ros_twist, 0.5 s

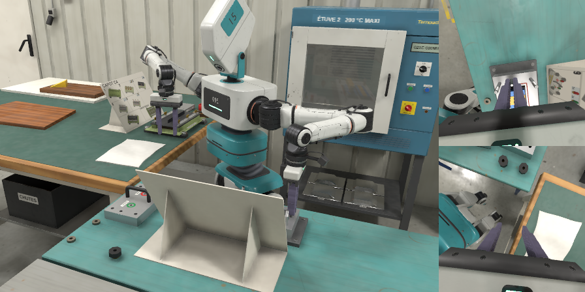R 300 -151 1066, 0 0 -100, 73 -68 0, 57. L 168 512 976, -1 1 -100, 81 59 0, 9. Base. Camera 947 1294 1622, -50 -79 -37, -85 53 1

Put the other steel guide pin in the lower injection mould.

right_twist: {linear: {x: 0.000, y: 0.000, z: 0.000}, angular: {x: 0.00, y: 0.00, z: 0.00}}
right_gripper: {position: 0.057}
left_twist: {linear: {x: 0.000, y: 0.000, z: -0.014}, angular: {x: 0.00, y: 0.00, z: 0.00}}
left_gripper: {position: 0.024}
cmd_vel: {linear: {x: 0.000, y: 0.000}, angular: {z: 0.000}}
